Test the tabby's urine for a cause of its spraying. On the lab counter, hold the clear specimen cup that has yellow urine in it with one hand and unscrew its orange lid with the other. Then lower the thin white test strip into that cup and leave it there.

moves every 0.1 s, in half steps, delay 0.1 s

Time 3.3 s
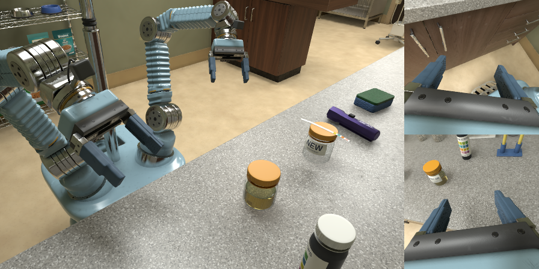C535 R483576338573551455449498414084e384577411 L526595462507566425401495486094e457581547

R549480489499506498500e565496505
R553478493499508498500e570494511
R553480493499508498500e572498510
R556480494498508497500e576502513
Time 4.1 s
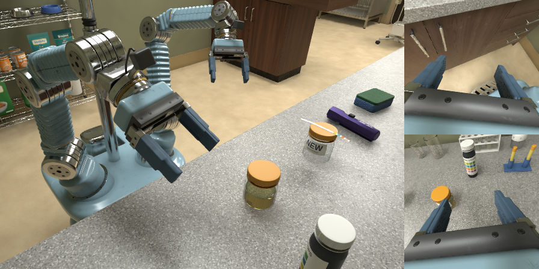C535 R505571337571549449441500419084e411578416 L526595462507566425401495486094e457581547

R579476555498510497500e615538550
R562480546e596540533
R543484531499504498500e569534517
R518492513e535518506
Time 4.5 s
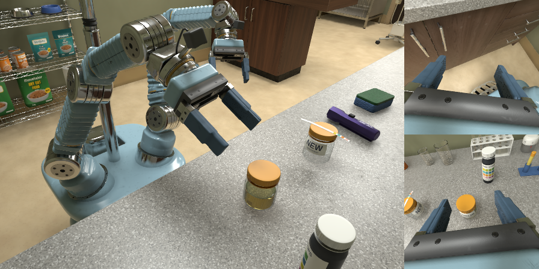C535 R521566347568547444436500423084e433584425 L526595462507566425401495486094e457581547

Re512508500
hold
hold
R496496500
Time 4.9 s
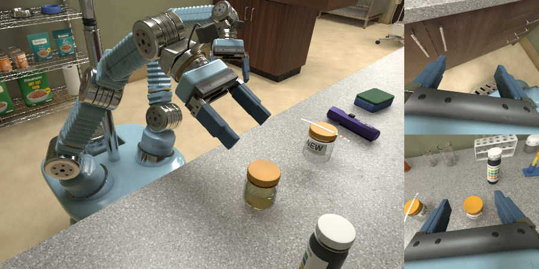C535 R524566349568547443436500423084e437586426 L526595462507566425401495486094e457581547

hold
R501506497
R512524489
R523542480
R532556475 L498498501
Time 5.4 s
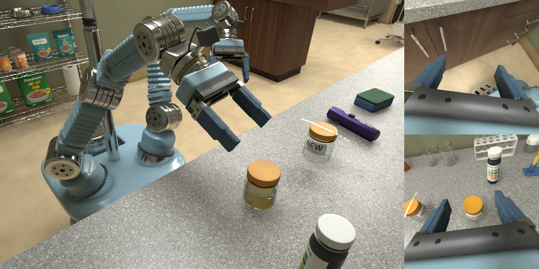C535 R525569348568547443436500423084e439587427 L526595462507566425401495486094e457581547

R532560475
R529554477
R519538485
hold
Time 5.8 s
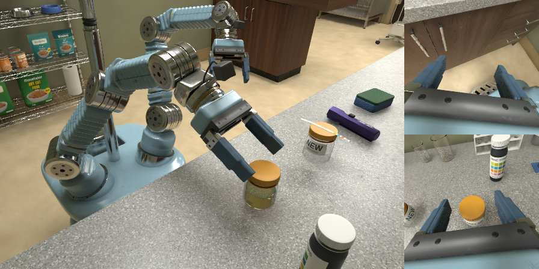C535 R531579344568547443436500423084e441589427 L526595463507566425401495486094e457581547

R500502500
hold
hold
R497496499
R497496499500500500460
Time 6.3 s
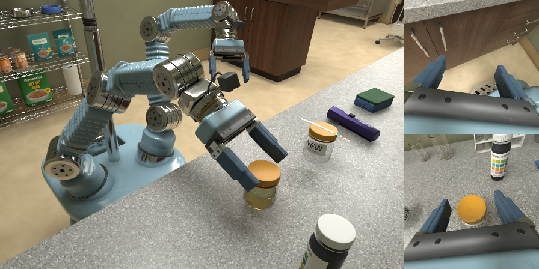C535 R533582343568547443436500423084e442589427 L526595463507566425401495486094e457581547

R497496499500500500460
R498496501500500500460
R498498501500500500460
R497498499500500500490
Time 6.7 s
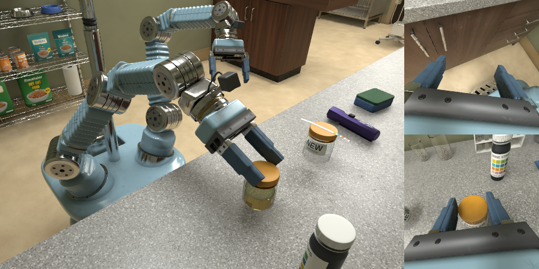C535 R533582343567547443436500423054e442589427 L526595463507566425401495486094e457581547

R497498499500500500490
R497496502500500500490 L498496497
R493486508 L495494480497504499500
R485472518 L494492457493508499500
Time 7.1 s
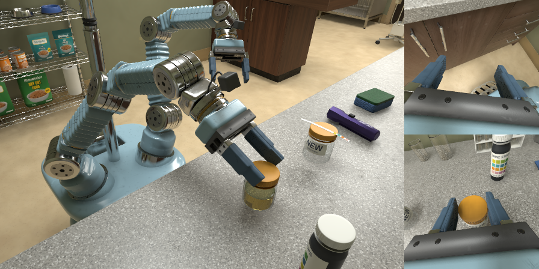C535 R532582343567547443436500423054e442589427 L526595462507566425401495486094e457580547

R471470539 L494490428487512501500
R458478560 L492488404484516500500
R448488579 L489486382478520498500
R443496587500500500500 L488484372476522498500
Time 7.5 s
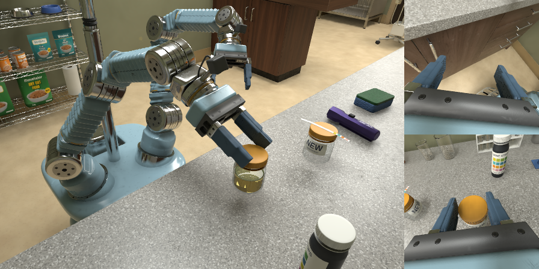C535 R526577353568547443436500423054e435583438 L525593444498558418400494498094e467578543

R445504581e449478597 L487484365474522498500
R450508571e461490586 L487484361475524500500
R466516546e477498561 L488486363475524500500
R481522524e489502538 L489484362474524498500
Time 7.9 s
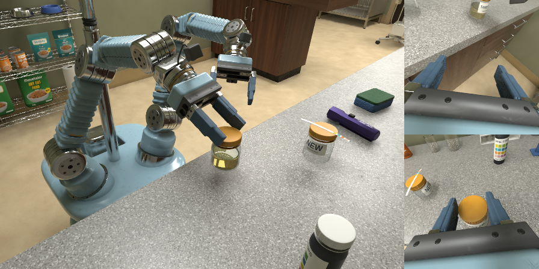C535 R518579366568547443436500423054e427580452 L523591421487546412401494512094e479576536

R490516508e500504521 L488484364474522498500
L487484365475522500500
L482492366477520499500
L477504369481516499500
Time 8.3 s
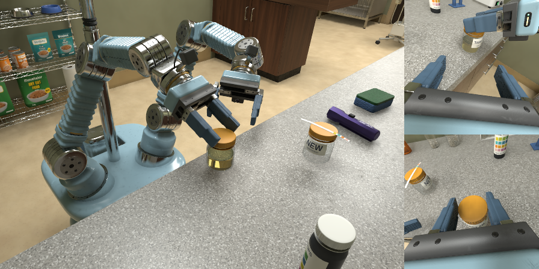C535 R516582368568547443436500423054e426580458 L521589395472532409404497528094e494577519

L473518382
L470524397
L472518422497500499500
R498498501 L477510442
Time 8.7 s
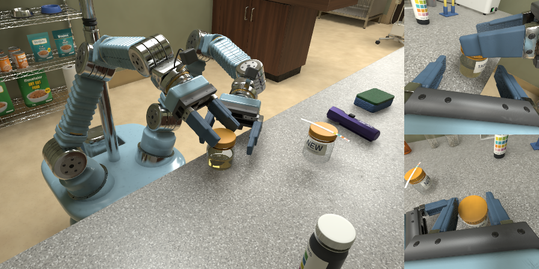C535 R516582368568547443436500423054e426580458 L516593373467527409406499534094e504580502

L487502468
L493498488
hold
hold
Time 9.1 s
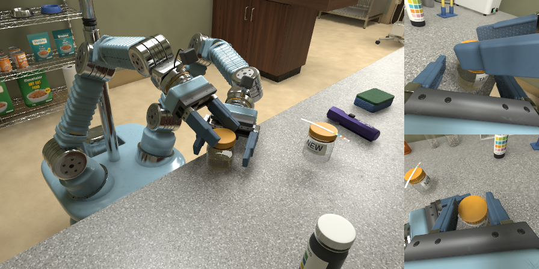C535 R516582368568547443436500423054e426580458 L513594367468526409406500534094e505582496

hold
hold
L497494502
hold
hold
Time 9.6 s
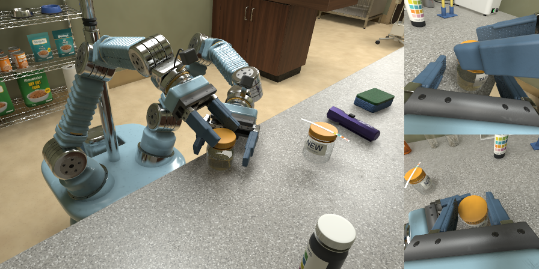C535 R516582368568547443436500423054e426580458 L513594367468526409406500533094e505582496

hold
L498498501500500500460
L498498501500500500460
L498496501500500500460
L497496499500500500460
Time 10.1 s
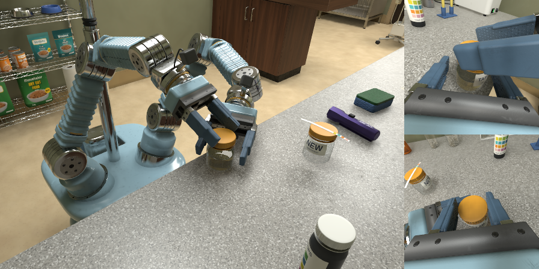C535 R516582368568547443436500423054e426580458 L513594367468526409406500533075e505582496

L497496499500500500460
L497496499500500500490
R498498501500498500500 L497496499499500498490
R498498501500488500500 L497496499499504498490
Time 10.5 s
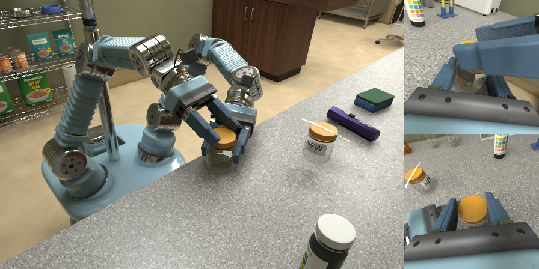C535 R516582368568547443436500423054e426580458 L513593367467526409406500534057e505582496

R499500503500472500500 L498496501500510500500
R500500504501454502500 L496496500500516500500
R500500504501444502500 L496496500500520500500
R501500506500438500500 L494496501498522501500
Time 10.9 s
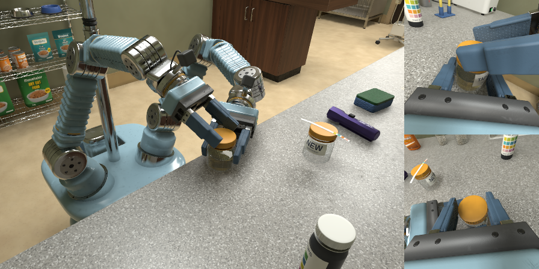C535 R517582368575547453447500415054e419577451 L513593367464527411407500537057e506582495

R499500507500436500500 L495496503497524499500
R499500507500438500500 L494496501497522499500
R499498507500440500500 L496496500497522499500
R499498507500440500500 L497496502497520499500
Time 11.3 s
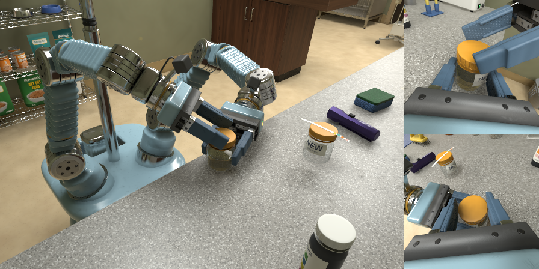C535 R517581370587547487485500401054e410574432 L513594367452527417413499550057e510586490

R500498509500440500500 L497496502498520501500
R500496509499438498500 L497496502498520501500
R498496508499440498500 L497496502497520499500
R498496508499446498500 L495496503497518499500
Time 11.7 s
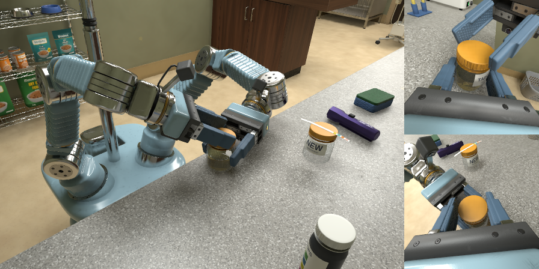C535 R517581371585547521524500403054e418579416 L512593368441526423421499561057e513589484

R497496506499456498500 L495496503498516501500
R496498505502472499500
R497498504502486499500 L497498502500506500500
hold
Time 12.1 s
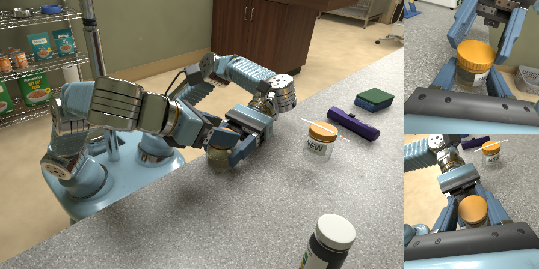C535 R516581371575547546552500415054e429592400 L512593368434526430427500568057e515593479

R499498503
hold
R498498501499500498514
hold
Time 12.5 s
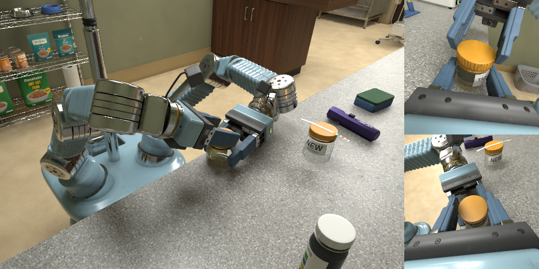C535 R516581371575547547553500415054e429592399 L512593368433526430427500569057e515593479

hold
hold
R501496502500506500500 L498496501500498500500
R500496500500520500500 L498496501500492500500
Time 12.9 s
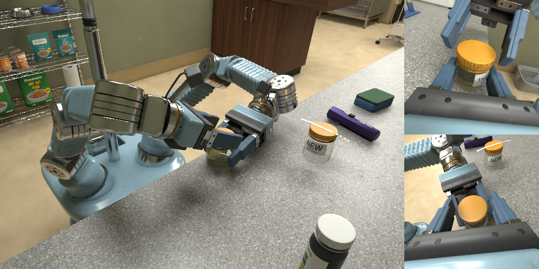C535 R516581371575547546553500415068e429591400 L512593368433526430428500569057e515593479

R500496500500540500500 L500496500500486500500
R499496498500558500500e432426604 L501498502499480498500
R500498496500570500500 L501498502499478498500
R498498492500574500500 L501498502500476500500
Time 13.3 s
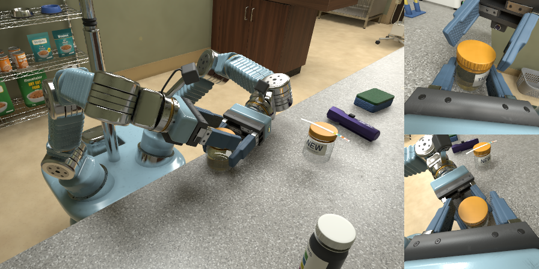C535 R517581371583547529533500406068e421582412 L512593368439526425422500563057e514590483

R495500491498574501500 L502498499500476500500
R495500491498574501500e478478600 L502498499500474500500
R496498493498576501500 L502496499500474500500
R497494495500576500500 L501496502500476500500
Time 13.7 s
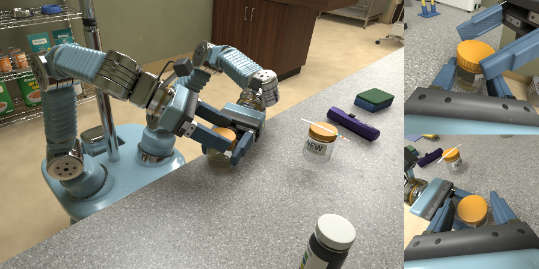C535 R517582369587547487485500401068e410574431 L513593367452526416413500550057e510586490

R495492496500570500500 L503496501500478500500
R494492497497560499500 L500496500500480500500
R495492498497542499500 L498498501500486500500
hold
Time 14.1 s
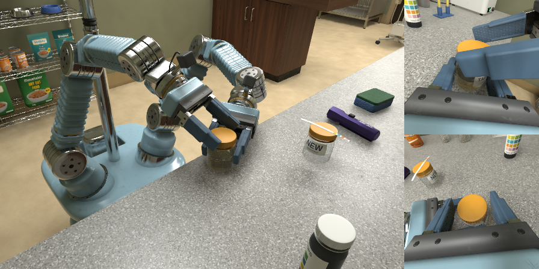C535 R516582368573548450444500417068e420577452 L513593367465526410407500536057e506582495

R498496501500508500500
hold
hold
hold
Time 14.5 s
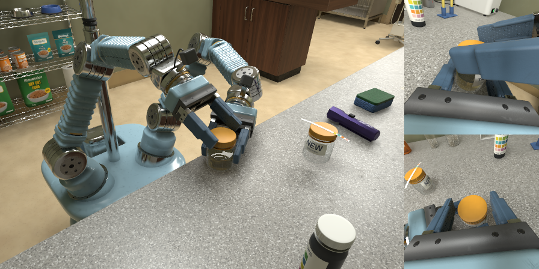C535 R516582368568547443436500423068e425579457 L513593367468526409406500533057e505582496

hold
R496496500 L497498499
R496494500 L496498497
hold
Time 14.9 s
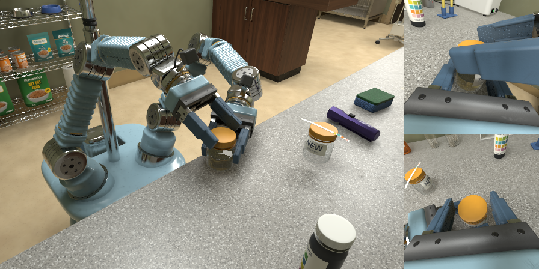C535 R516581368567547443436500423068e425579457 L513593367468526409406500533057e505582496

hold
hold
R498496501500500500460
R498496501500500500460
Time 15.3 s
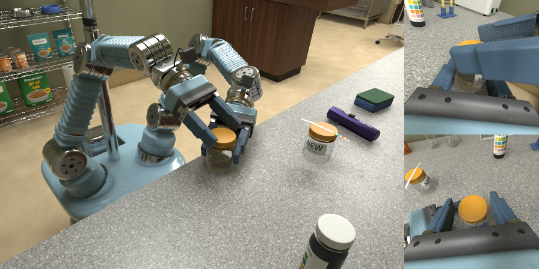C535 R516581368567547443436500423068e425579457 L513593367468526409406500533057e505582496

R498498501500500500460
R498498501500500500490
R498498501500492500490 L497498499499502498500
R498498501500480500490 L497498499499506498500
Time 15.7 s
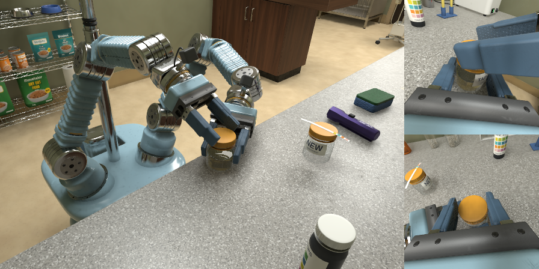C535 R516581368567547443436500424054e425579457 L513593367468526409406500533057e505582496

R499498503500464500500 L496498500500512500500
R500500504500452500500 L496498500500516500500
R501500506500444500500 L496498500500520500500
R501500506500440500500 L496498500499520498500
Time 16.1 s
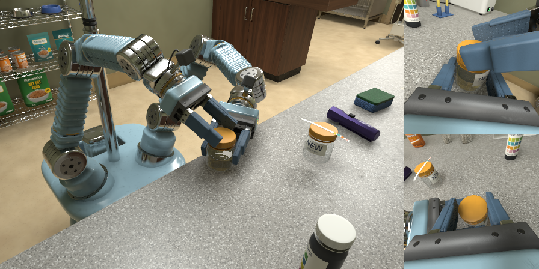C535 R516581369579547462456500410054e413574443 L513593367461526412409500541057e508584493

R501498506500438500500 L496498500498520501500
R501498506500440500500 L496498500497520499500
R502498508499440498500 L496496500497522499500
R500496509499440498500 L496498500498522501500
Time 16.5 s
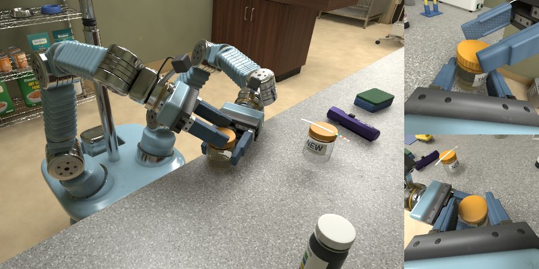C535 R517581370588547492490500400054e410574429 L512593367451526417414500551057e510586489

R500496509499440498500 L496496500498522501500
R500496509499438498500 L497498502498520501500
R499496510499442498500 L497498502500520500500
R498496508502450499500 L495498503500518500500
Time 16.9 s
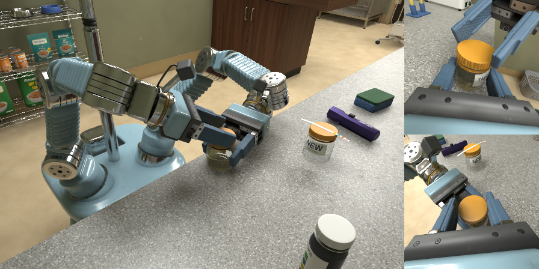C535 R517581371584547526529500404054e419581413 L512593368440526424421500562057e513590484

R497496506502464499500 L495498503500514500500
R497498506501480497500
R497498504
hold
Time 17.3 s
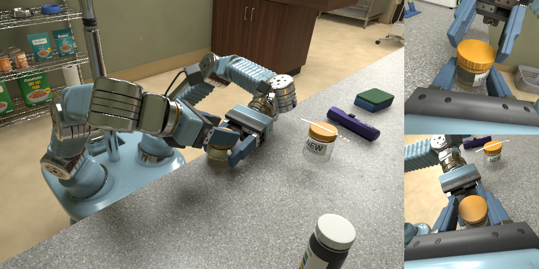C535 R516581371575547546552500415054e429592399 L512593368434526430427500569057e515593480

R501498502500500500500 L497498499
hold
hold
R499498503500500500514
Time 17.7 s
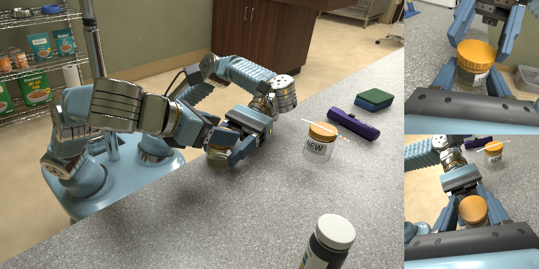C535 R516581371575547547553500415054e429593399 L512593368434526430427500569057e515593479

hold
hold
hold
R498496501
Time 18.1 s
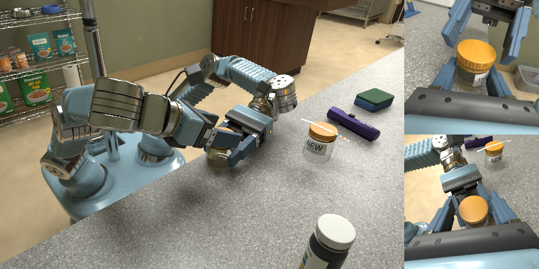C535 R516581372575547547553500415068e429593399 L512593368434526430427500569057e515593479

R500496500499514498500 L497498499500496500500
R502496499499530498500 L499498498500490500500
R499494498500550500500e436422600 L500498500500484500500
R499498494500564500500 L500498500498478501500
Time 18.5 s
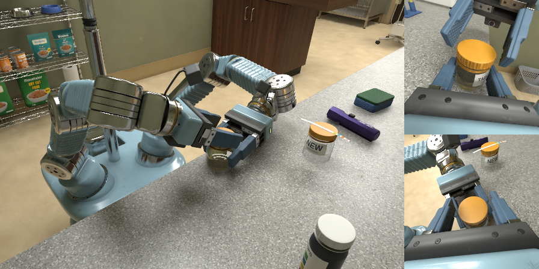C535 R517581371579547540546500411068e425587405 L512593368435526428426500567057e514592480

R496498493500572500500 L501498502500476500500
R494500494500576500500 L501498502500474500500
R495500491498576501500e460474596 L502498499500474500500
R497498490498576501500e492486605 L502498499500474500500
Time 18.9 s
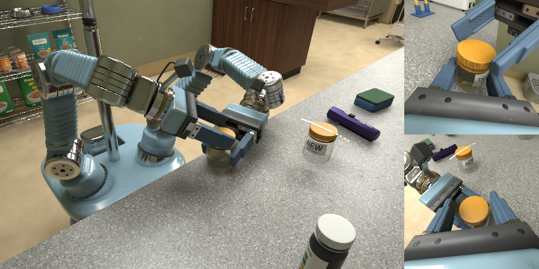C535 R517581370588547503504501400068e412575424 L512593367446526420417500555057e511587488

R497496490498576501500e529500617 L502498499500476500500
R494494494500574500500e557514622 L501498502500476500500
R494492497499564498500e571528611 L501498502500478500500
R494492497497552499500e575536589 L499498503500484500500
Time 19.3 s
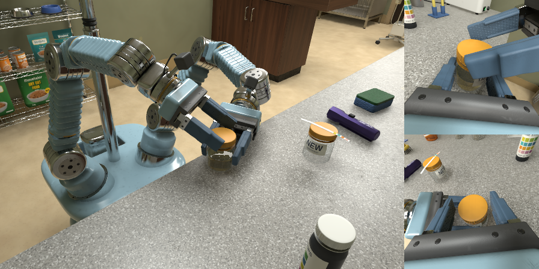C535 R517582369579548462456500410068e414574445 L513593367460526412409500541057e507583493

R496494497497532499500e555528554 L500498500500490500500
hold
R497496499 L497498499
hold
